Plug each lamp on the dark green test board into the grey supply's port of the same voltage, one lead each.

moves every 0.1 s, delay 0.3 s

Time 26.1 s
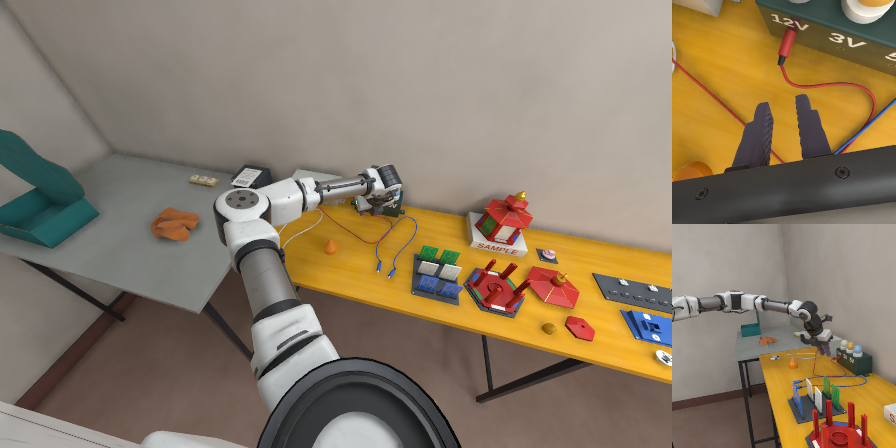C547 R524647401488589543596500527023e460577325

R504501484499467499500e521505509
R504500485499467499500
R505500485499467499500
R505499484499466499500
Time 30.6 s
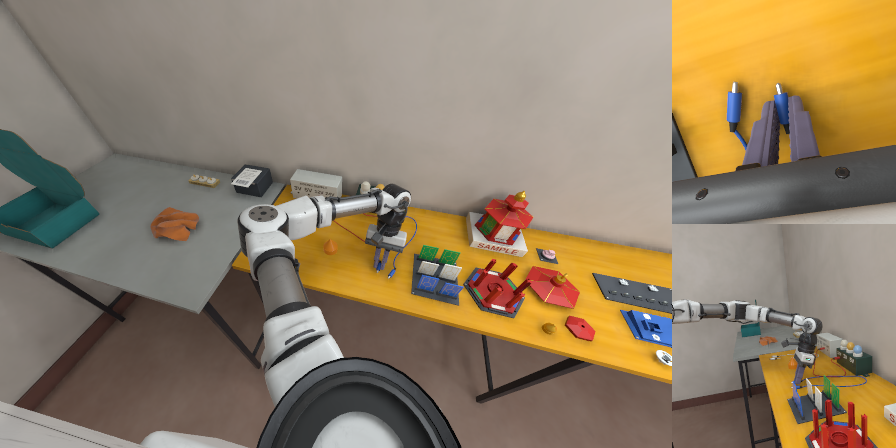C547 R532663355489594468405500532011e465589327

R506476516499529501500
R505483516499532501500
R504488514499534501500e521485508
R504490513499534501500
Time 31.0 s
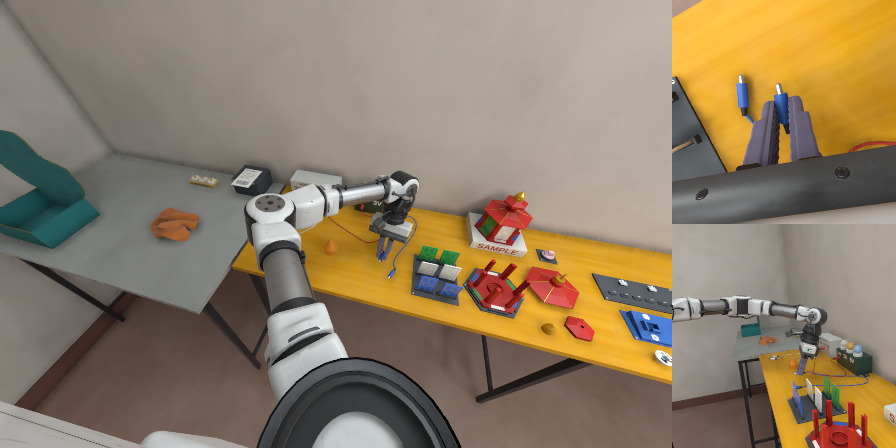C547 R534654359484594469412501547011e468584329

R504492514500533502500
R504494515500533502500
R504495515500534502500e512490503
R505496515500534502500e510488502
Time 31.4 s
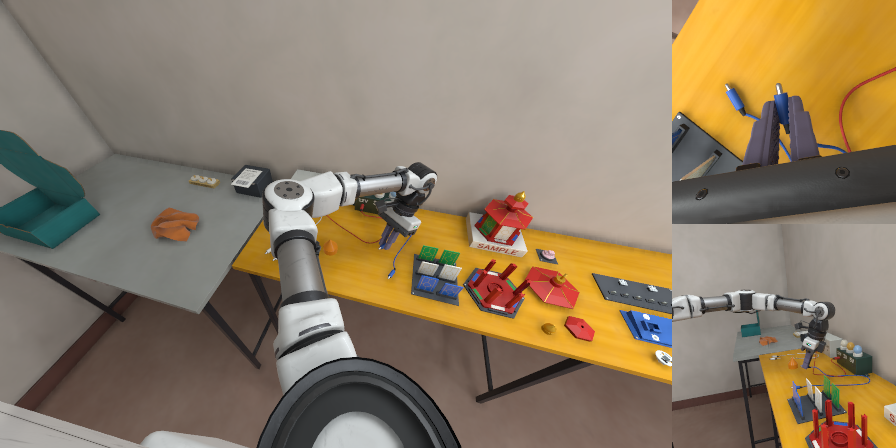C547 R536648366469593480447501585011e477578332

R505497515500534502500e507488501
R505499515500533501500
R505499515500533501500
R505499515501534502500
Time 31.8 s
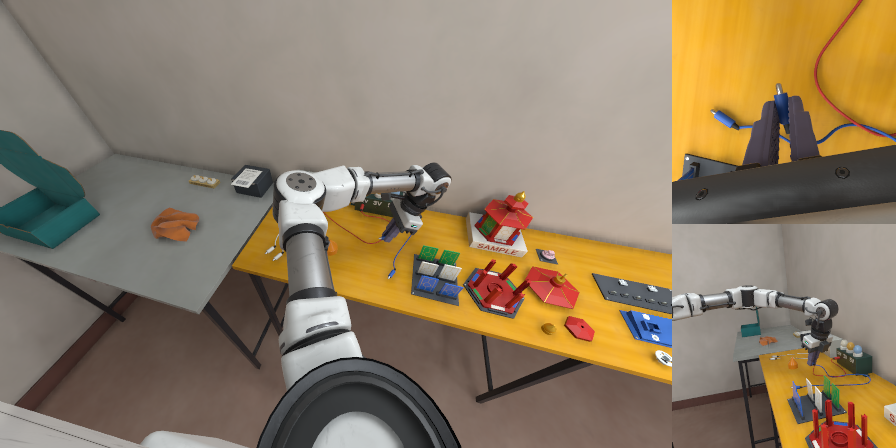C547 R537646372460592497492500600011e482574334

R505500515501534502500e495491498
R504500516501533501500e494491498
R504501516501533501500e491492497
R505502515501534501500e487496496
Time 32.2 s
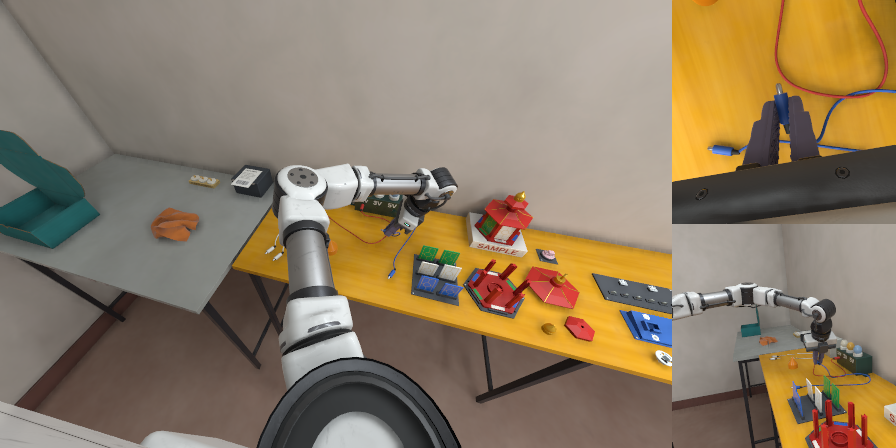C547 R539646377460591514533500594011e483572333

R505503515502534501500e487496496
R505502516502534501500e485495495
R505503515502534501500
R504505515502533500500
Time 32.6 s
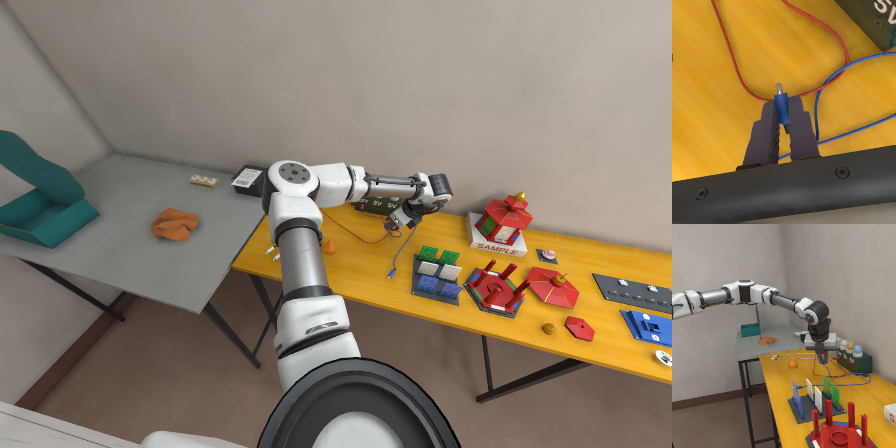C547 R541646384469590531573501568011e479569332

R505507515502533500500
R505508517502533500500
R506511519502532500500e486507495
R506514522502529500500e491509497
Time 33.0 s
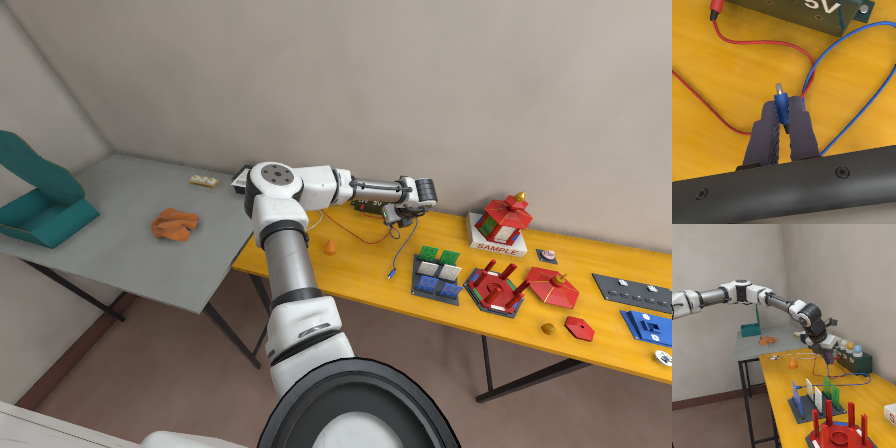C547 R543648391489588545598501521011e472568330

R506515520501520500500e500511501
R505514516500511500500e505511503
R503508509
hold
